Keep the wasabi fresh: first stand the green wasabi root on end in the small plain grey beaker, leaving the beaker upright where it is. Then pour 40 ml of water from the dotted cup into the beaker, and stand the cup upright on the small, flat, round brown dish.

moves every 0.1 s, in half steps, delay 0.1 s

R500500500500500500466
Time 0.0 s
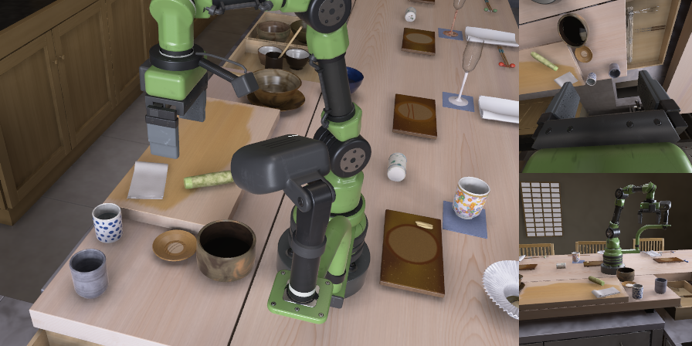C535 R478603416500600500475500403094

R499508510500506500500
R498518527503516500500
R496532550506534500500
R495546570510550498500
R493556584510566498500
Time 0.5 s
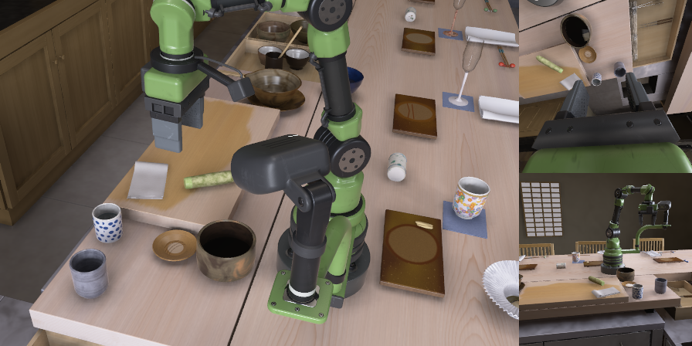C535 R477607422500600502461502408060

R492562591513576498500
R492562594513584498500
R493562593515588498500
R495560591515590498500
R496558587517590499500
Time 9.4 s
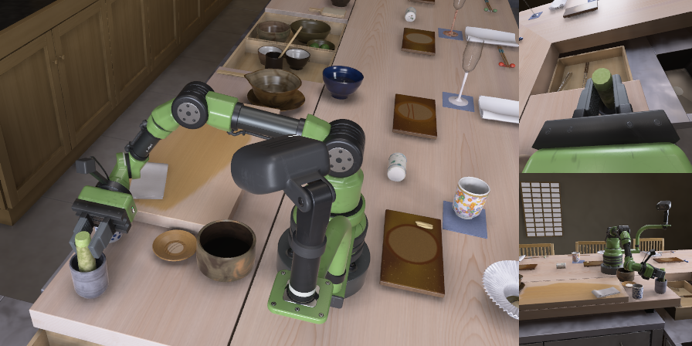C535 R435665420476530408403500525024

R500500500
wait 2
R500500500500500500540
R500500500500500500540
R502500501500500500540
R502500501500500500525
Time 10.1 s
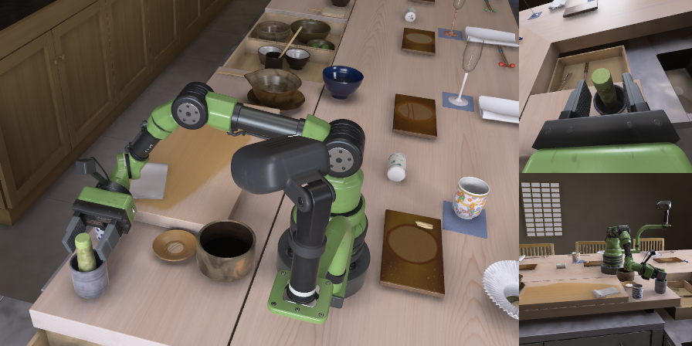C535 R435665420476530408403500525070

hold
hold
R500496506
R502488515
R507480535503500500500
R512472559504502498500
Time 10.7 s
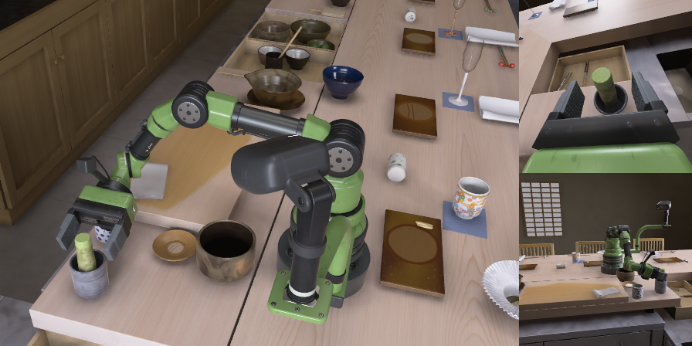C535 R435664422476530408403500525077

R516470585511504496500
R517474611518506495500
R517484632526510491500
R515498646533514489500
R511516648537516488500
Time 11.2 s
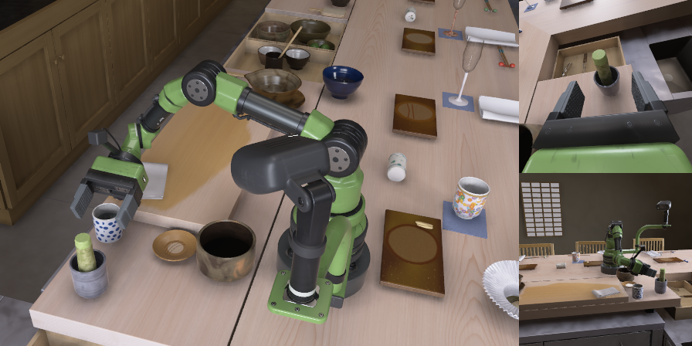C535 R438660441474541412404501529077

R506534638537518488500
R502542613533516489500
R500544585526514491500
R498536557519510493500
R498526533
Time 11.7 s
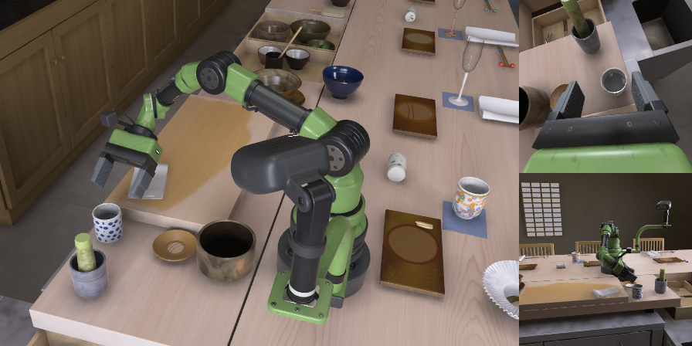C535 R439666465469561427408500539077

R497516519507504498500
R498510509504502498500
hold
hold
hold
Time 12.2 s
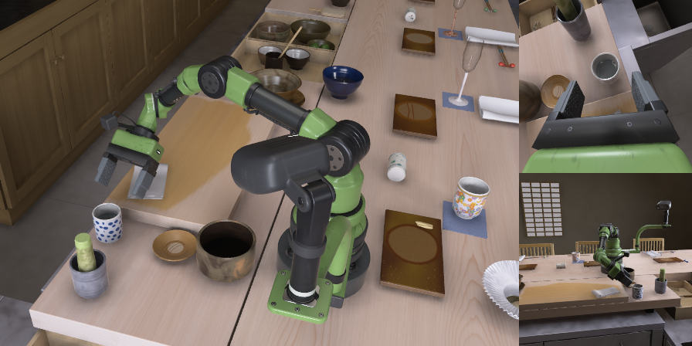C535 R439669468469564430409500541077

R497508492
R492518485
R488530474
R484538467
R482544460
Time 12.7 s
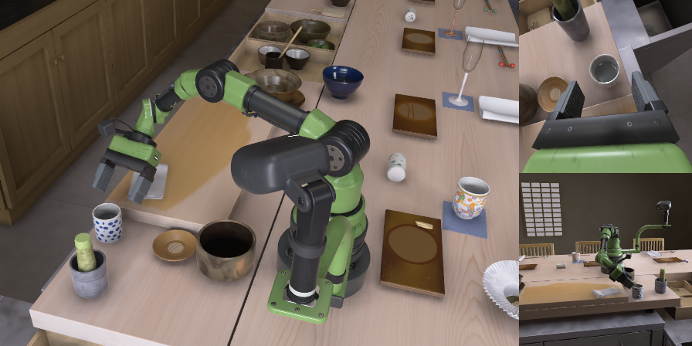C535 R437673464469565430409500541077

R482546460
R485542466
R488532474
R492520482
hold
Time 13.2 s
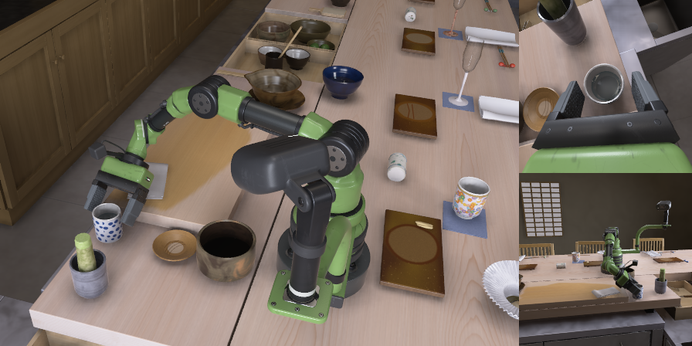C535 R434680458469564430409500541077

hold
R498502499
hold
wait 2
R500500500500500500468
hold
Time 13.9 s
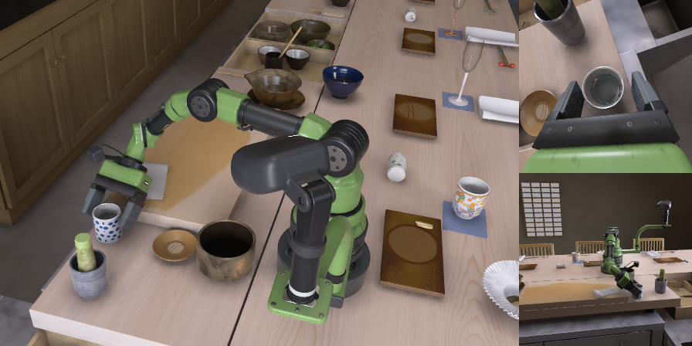C535 R434681458469564430409500541067

hold
hold
R502496501
R500488500
R502476494501496498490
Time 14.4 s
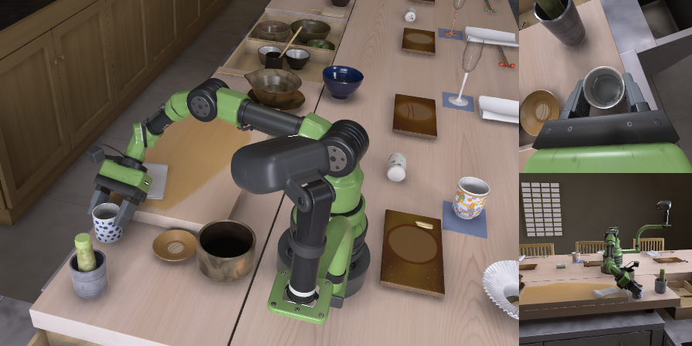C535 R434680458469565430409500541052

R503464484507488498500
R506456468514478496500
R507454453519470493500
R507460440525464493500
R507468432525462493500
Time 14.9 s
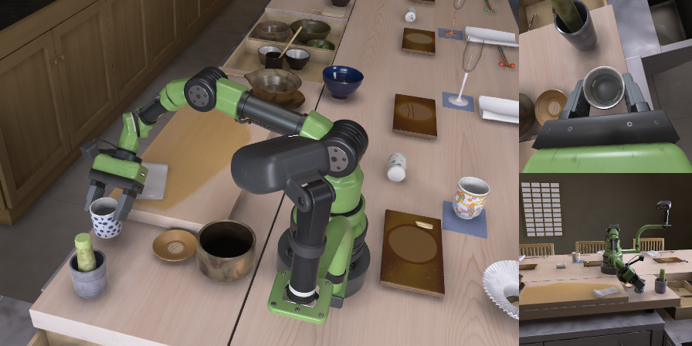C535 R435673452481572433404500527052

R507476434522466496500
R506486444518472497500
R504492459513480498500
R502496473508488499500
R500498484504492498500
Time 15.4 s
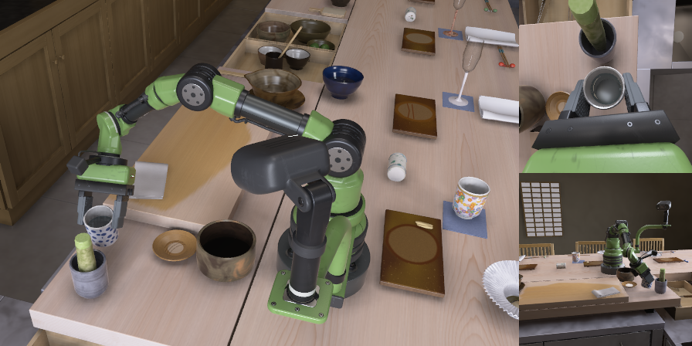C535 R436670441495580441400500509052

R499498492
hold
R501498498500500500500
hold
R500500500
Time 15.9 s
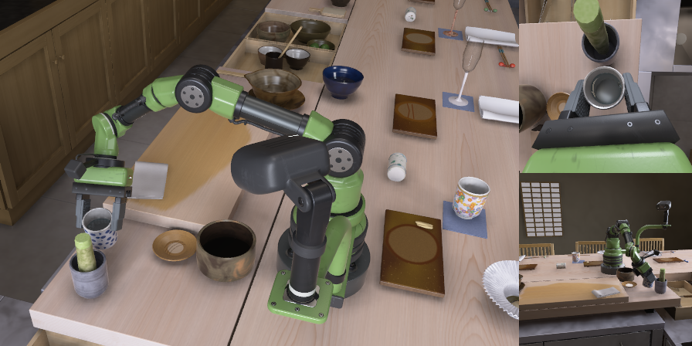C535 R436669440496581441400500507052

hold
hold
R498498496517500499500
R498496490531500498500
R499492480542500497500
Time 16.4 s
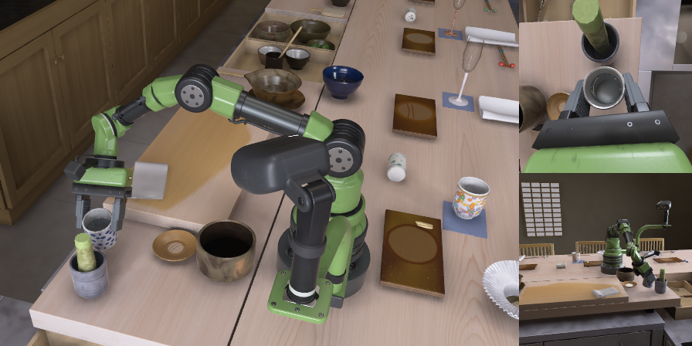C535 R436669439496585447400500507052

R498490475546500496500
R498488475548500497500
R497488479548500497500
R498492487547500498500
R498496493548500497500
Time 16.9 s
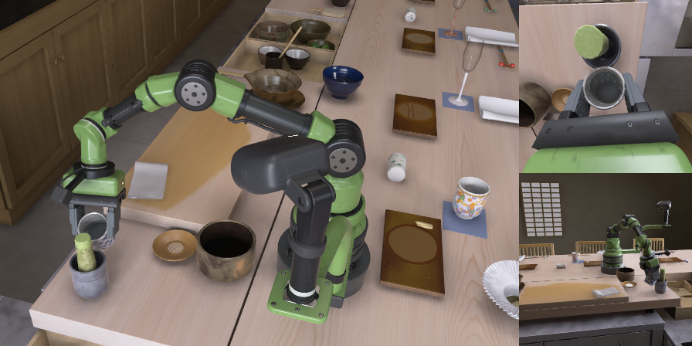C535 R436668435499598480400500507052

R498498499549500498500
R498500499549500498500
R498500499542500497500
R498498499534500498500
R500498500525500498500
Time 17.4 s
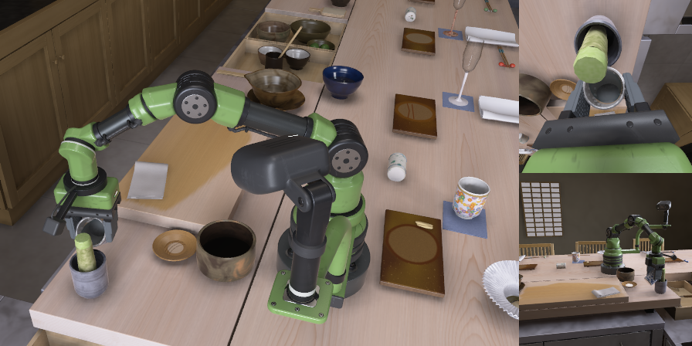C535 R436668435501600508400500507052

R500498500523500499500
R501498498520500499500
R500496497520500499500
R500498497520500499500
R500498497520500499500
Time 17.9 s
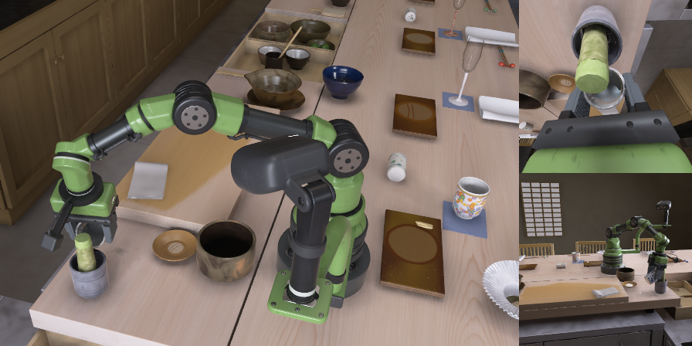C535 R436667434501597522400500507052

R500498497520500499500
R500498497520500499500
R501498498520500499500
R500498497520500499500
R500496497520500499500
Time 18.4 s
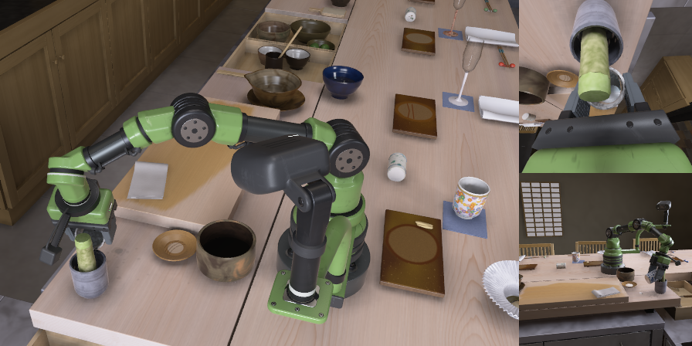C535 R436667434502593535400500507052

R500496497520500499500
R500496497518500497500
hold
R500502503482500500500
R502506507446500504500
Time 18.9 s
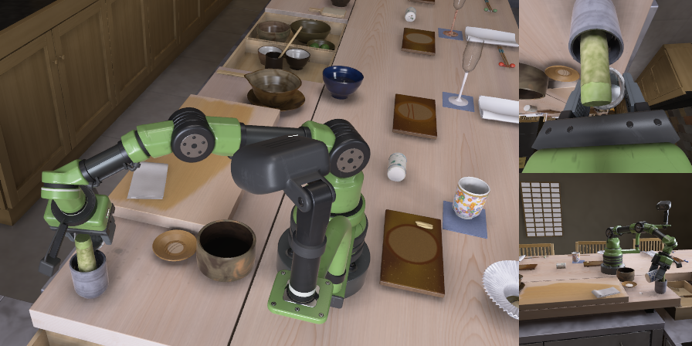C535 R436667433503590543400500507052

R501508508418500505500
R502504507406502508500
R499500504410502509500
R499498504420502510500
R496502510431502509500
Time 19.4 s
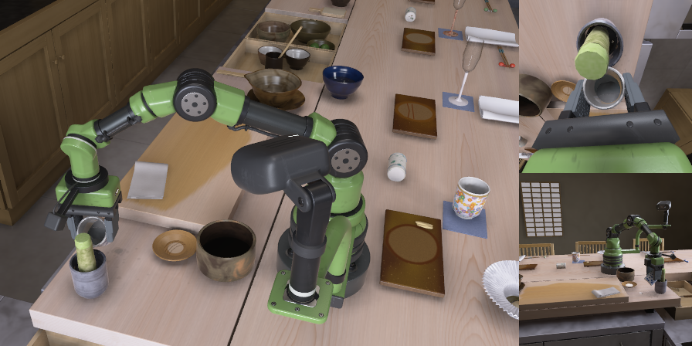C535 R436668435499598482400500507052

R498506517438502507500
R500508524445502505500
R500508524454500504500
R501508520462500504500
R501506514470500503500
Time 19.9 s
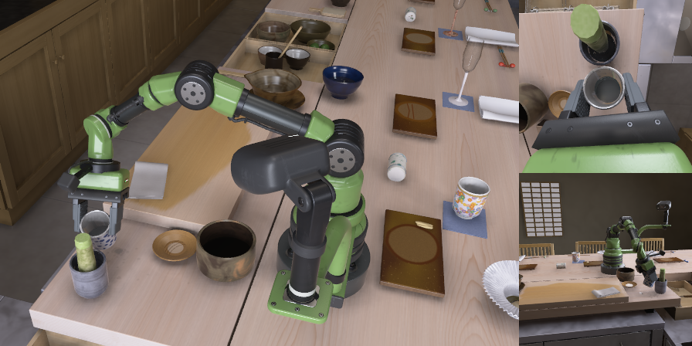C535 R436670439496587452400500507052

R502506507477500501500
R500504503483500501500
hold
hold
hold
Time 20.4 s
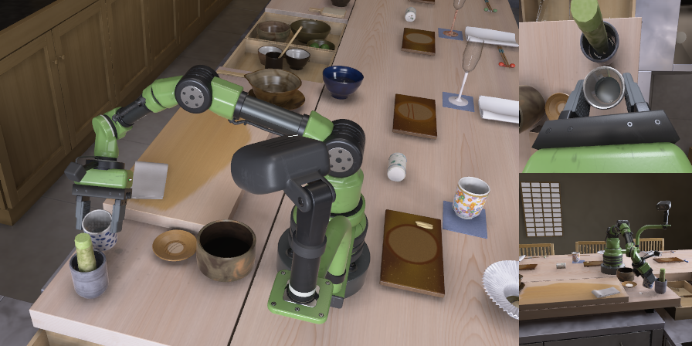C535 R436670440495581442400500508052

hold
hold
hold
hold
hold
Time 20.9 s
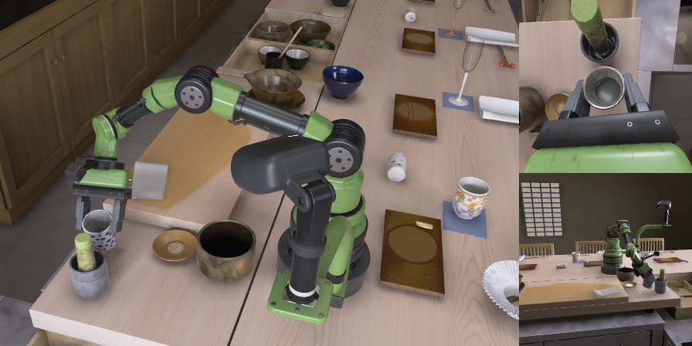C535 R436670440495581442400500508052

hold
hold
hold
hold
hold
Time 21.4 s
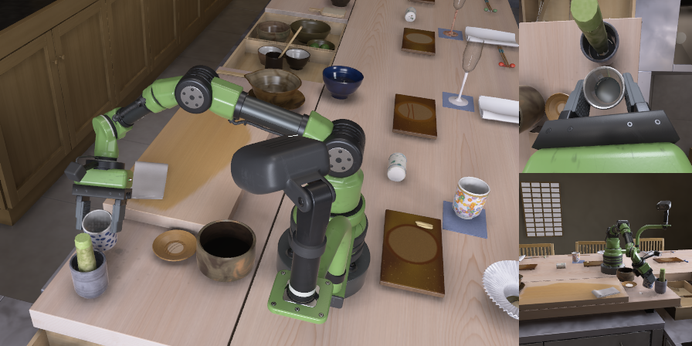C535 R436670440495581442400500508052

hold
hold
hold
hold
hold
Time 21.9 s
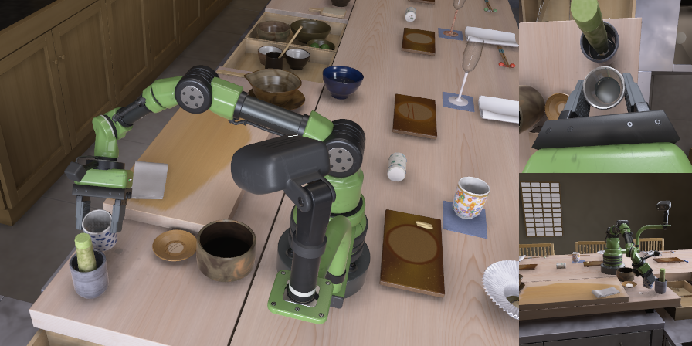C535 R436670440495581442400500508052

hold
R518494513496492499500
R539490526492484501500
R569488537484470500500
R595488538480456498500
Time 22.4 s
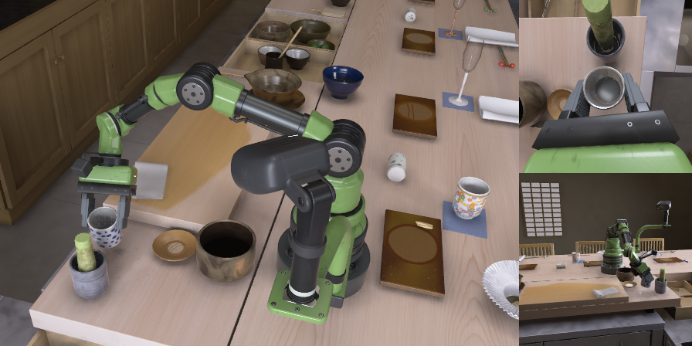C535 R441669443499579439400500500052

R616494535476446495500
R625502530474442493500
R621520523474446493500
R605536517477452493500
R576548511484466494500
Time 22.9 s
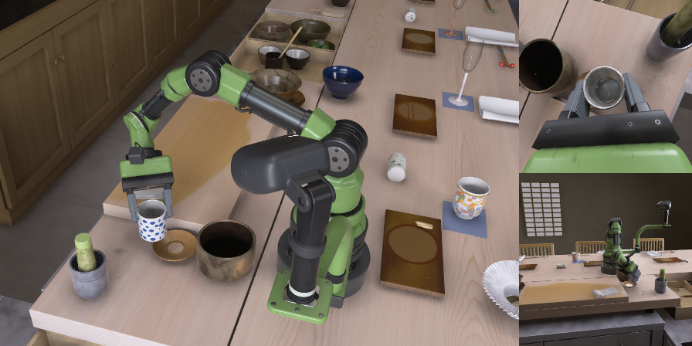C535 R463671449525568431406500466052

R547550507491478495500
R523542504
R509530502
R504518501
hold
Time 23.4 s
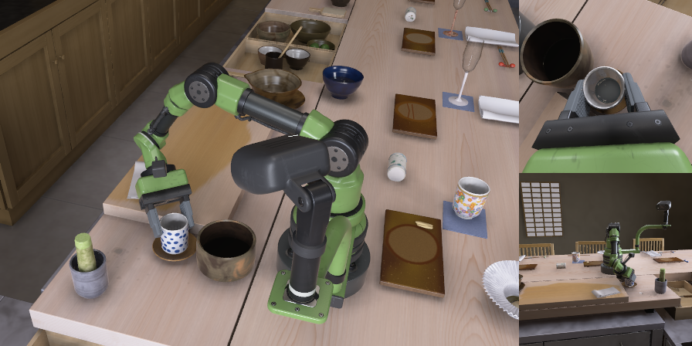C535 R469679450533564431410500457052

hold
hold
hold
R500500500500500500520
hold
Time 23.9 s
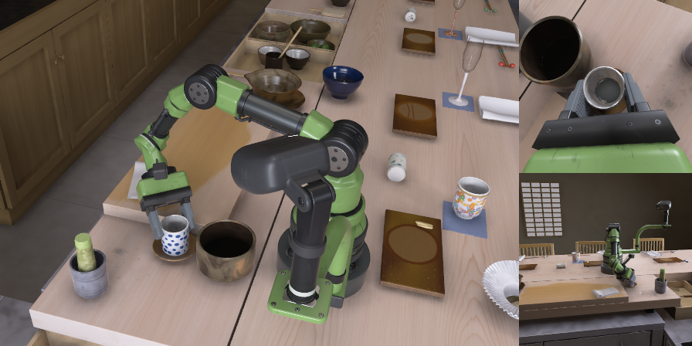C535 R470679450533565431410500457071

R499500502
hold
R498490506
R494472513
R487448524
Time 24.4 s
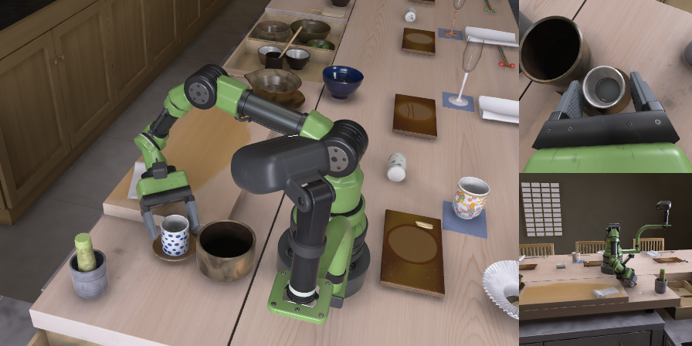C535 R469678450533565431410500457072

R484424534
R481406539
R480394541
R482398535
R488414526
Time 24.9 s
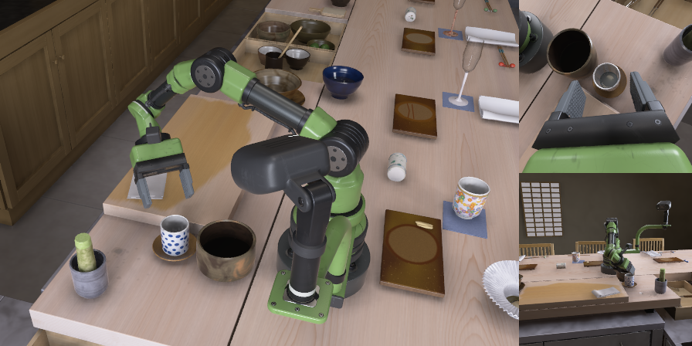C535 R465658458533565431410500457072

R493440517
R496464510
hold
hold
hold
